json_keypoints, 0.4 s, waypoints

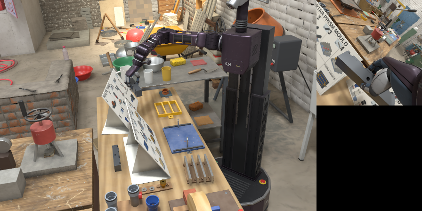R 503 -427 311, -7 7 -100, 91 -41 -9, 28, tips 15 22 104, 21 63 106, 4 62 105, -10 56 102, -23 59 91. Base. Camera 1607 711 1031, -66 -58 -48, -63 77 -6
{"arm": {"points": [511.4, -435.1, 430.8, 481.0, -417.4, 313.7, 524.4, -436.8, 309.2], "thumb": [15.4, 22.2, 103.8], "index": [20.6, 62.9, 105.9], "middle": [3.9, 62.2, 105.1], "ring": [-10.2, 55.8, 101.6], "little": [-22.6, 59.3, 91.2]}, "base": [0.0, 0.0, 0.000]}

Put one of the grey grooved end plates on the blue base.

{"arm": {"points": [462.4, -362.0, 386.3, 434.6, -359.2, 268.4, 467.9, -357.3, 265.4], "thumb": [18.6, 62.7, 80.1], "index": [17.3, 34.7, 95.1], "middle": [4.2, 49.9, 100.9], "ring": [-9.7, 50.1, 99.8], "little": [-22.4, 56.9, 91.0]}, "base": [0.2, 0.1, 0.000]}
